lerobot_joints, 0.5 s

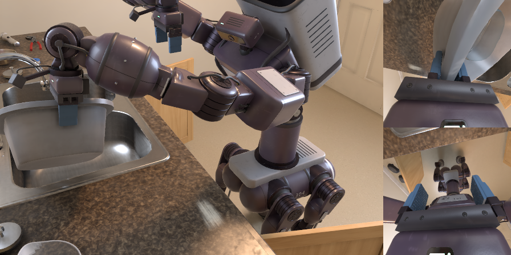R joints 152 57 -71 110 -53 100 -87, 530 -17 282, 0 0 -100, 0 -100 0, 94. L joints 132 51 -59 48 73 -109 25, 897 245 245, 17 12 -98, 5 -99 -12, 23. Torso joints 93. Camera 963 1016 671, -38 -76 -53, -90 44 0
{"right_j1.pos": 152.0, "right_j2.pos": 56.6, "right_j3.pos": -71.1, "right_j4.pos": 110.4, "right_j5.pos": -53.3, "right_j6.pos": 99.8, "right_j7.pos": -87.5, "right_grip.pos": 100, "left_j1.pos": 131.6, "left_j2.pos": 50.6, "left_j3.pos": -59.3, "left_j4.pos": 48.1, "left_j5.pos": 73.3, "left_j6.pos": -109.0, "left_j7.pos": 25.4, "left_grip.pos": 25, "t1.pos": 92.8}

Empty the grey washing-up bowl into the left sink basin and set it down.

{"right_j1.pos": 151.9, "right_j2.pos": 56.7, "right_j3.pos": -71.1, "right_j4.pos": 110.5, "right_j5.pos": -53.3, "right_j6.pos": 99.7, "right_j7.pos": -87.5, "right_grip.pos": 100, "left_j1.pos": 134.2, "left_j2.pos": 48.0, "left_j3.pos": -61.1, "left_j4.pos": 46.6, "left_j5.pos": 70.4, "left_j6.pos": -109.3, "left_j7.pos": 23.9, "left_grip.pos": 0, "t1.pos": 93.4}
